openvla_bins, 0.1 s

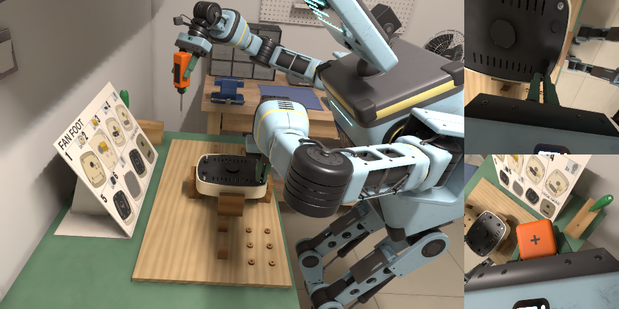R -166 -266 1117, -42 91 4, -77 -38 52, 42. L 82 61 954, -10 81 58, 100 8 6, 8. Base. Camera 1450, 9 -86 -50

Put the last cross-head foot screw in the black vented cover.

128 128 128 128 128 128 75 127 128 128 128 128 128 0 128 128 128
